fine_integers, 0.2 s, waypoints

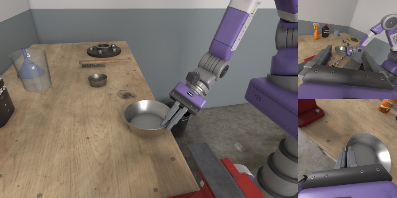R 523 -41 42, 71 32 -63, 63 -68 36, 8. L 337 267 313, 50 -86 -7, -86 -50 13, 94. Camera 678 347 389, -21 -82 -53, -97 24 3
52255,-4094,4184,25245,12375,13500,794,33733,26656,31271,16746,-8281,14478,9400

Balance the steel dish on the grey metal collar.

52256,-4094,4121,25285,12367,13507,0,33747,26659,31265,16746,-8282,14477,9400
